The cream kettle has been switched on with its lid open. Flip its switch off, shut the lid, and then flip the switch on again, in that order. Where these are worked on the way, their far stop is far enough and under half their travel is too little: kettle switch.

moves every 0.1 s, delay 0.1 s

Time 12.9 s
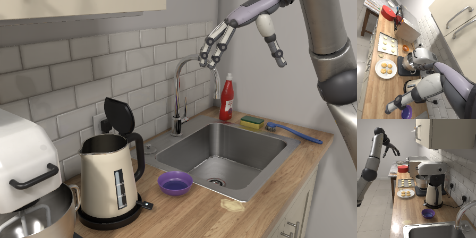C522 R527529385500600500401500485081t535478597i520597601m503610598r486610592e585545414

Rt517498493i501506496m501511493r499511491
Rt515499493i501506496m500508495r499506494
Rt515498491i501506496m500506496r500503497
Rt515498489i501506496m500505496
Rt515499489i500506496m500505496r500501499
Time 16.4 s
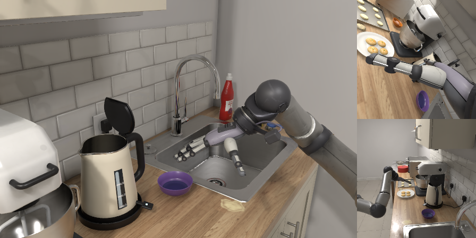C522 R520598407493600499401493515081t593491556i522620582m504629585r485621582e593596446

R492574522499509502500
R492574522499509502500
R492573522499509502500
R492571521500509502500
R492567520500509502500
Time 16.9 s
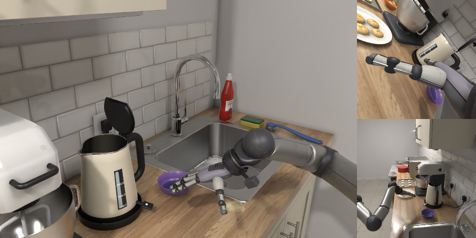C522 R516626416490600498404491527081t593491556i522620582m504629585r485621582e603612447

R493557517500507502500
R495545513500505502500
R497528508500503501500
hold
hold
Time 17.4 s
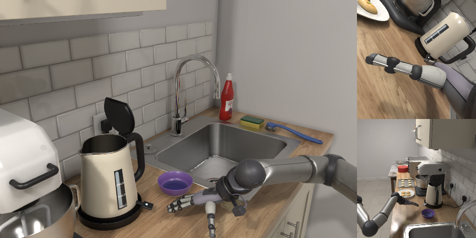C522 R514643421489599499406490533081t593491556i522621582m504629585r485621582e608616446

hold
hold
R499501500
R494506501
R488512503
R483515504
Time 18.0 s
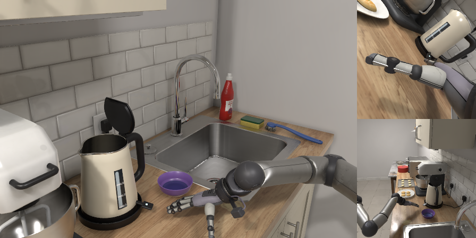C522 R513644421488599499406490534081t593491556i522621581m504629585r485621582e607615446

R480515505
R480511506
R481507506
R483503505
R485500505
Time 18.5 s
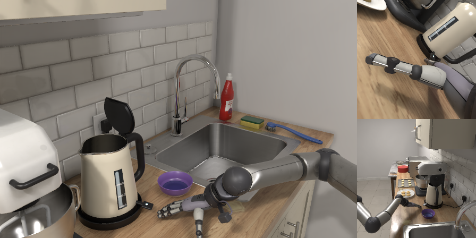C522 R506649423489599499406490534081t593491556i522621581m504629585r485621582e603611447

R487497504
R490494503
R493492501
R496490500
hold
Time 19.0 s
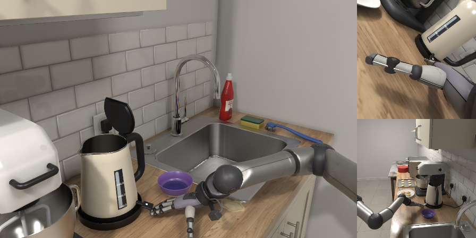C522 R501648425489599499406490534081t593491556i522621581m504627588r485621582e598607447

R499494499m500504496
Rm500506494
Rm501508491
Rm501504495
hold
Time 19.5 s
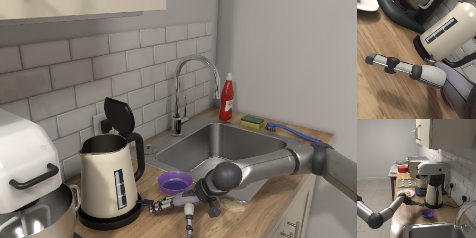C522 R501647425489599499406490534081t593491556i522621581m503630584r485621582e598607447

R502499499m501504493
R511498496
R522495494500500501500m501504493
R528484494496502503500m501504493
R527470498492503505500m500501498
R516453504488504507500m499499501
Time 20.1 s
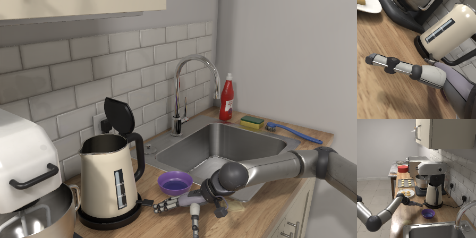C522 R506645424488599498407489534081t593491555i522622580m505633580r485621582e603612447

R505441509485505509500m499499502
R496433513484506510500m499500500
R492430514483506510500m499500500
R490428515482506510500m500498502
R490428515482506511500
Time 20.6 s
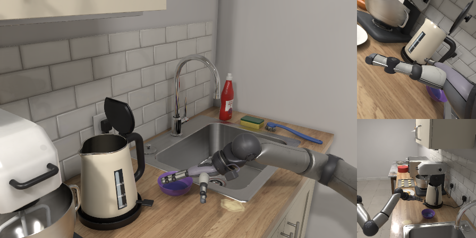C522 R508624427476595481411486543081t593491555i522622580m503631583r485621582e606616446

R489428515482506511500
R488428515483506511500
R484430515484506510500
R478434514485505509500
R468444513488504508500
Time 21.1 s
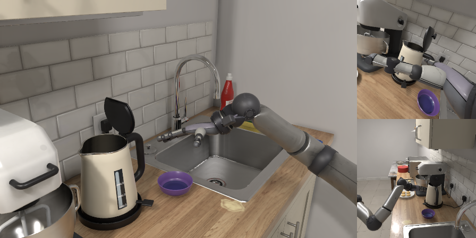C522 R502594433460583460417486554081t593491555i522622580m504629585r485621582e598605447

R459455511491503506500
R457471502
R459484493498502502500
R466495484503501499500
R472501479508501497500
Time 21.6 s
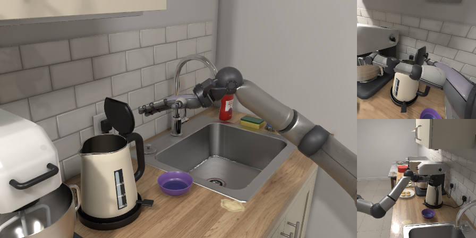C522 R489580435455576454419487558081t593491555i522622580m504629585r485621582e590592445

R476505476512501494500
R479509475515500492500i501501498
R480513476516500491500i500501499
R482517478517500490500
R484521480517500490500
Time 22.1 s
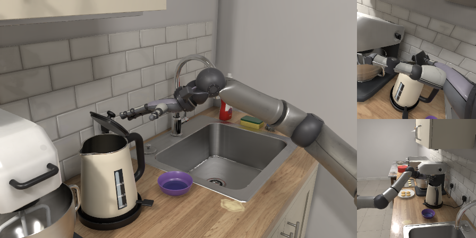C522 R479582427461585465419485556081t593491555i523621581m504629585r485621582e583583440

R487524483517500490500i500499500
R489526486517500491500i500499501
R492526489517500491500i500499501
R495523492515500492500
R497519495512500493500
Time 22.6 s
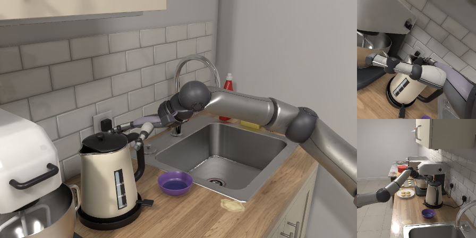C522 R474593422473596488416483552081t593491555i522621581m504629585r485621582e575576434

R499513497508500495500
hold
R500502499502500499500
Rm500499501
Rm500498502
